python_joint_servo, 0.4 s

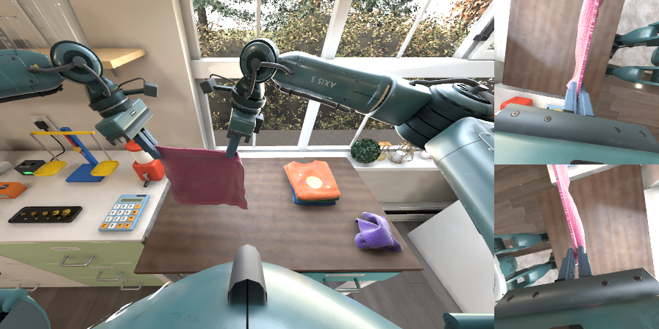R joints 96 17 -80 92 -80 84 -13, 442 42 1116, 0 31 -95, 100 -1 -1, 8. L joints 122 58 -115 104 -60 77 -49, 442 233 1110, 0 -31 -95, -100 -1 0, 3. Torso joints 445. Base. Head 0 43. Camera 112 0 1378, 73 0 -68, 0 -100 0
right.servo_j([1.671, 0.300, -1.401, 1.600, -1.388, 1.462, -0.235])
right.gripper.move(0.008)
left.servo_j([2.128, 1.018, -2.003, 1.816, -1.050, 1.349, -0.854])
left.gripper.move(0.003)
torso.move(0.445)
base.move(0.000, 0.000, 0.000)
head.move(0.001, 0.753)

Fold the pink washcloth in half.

right.servo_j([1.669, 0.305, -1.402, 1.607, -1.392, 1.462, -0.242])
left.servo_j([2.132, 1.010, -2.003, 1.810, -1.050, 1.370, -0.858])
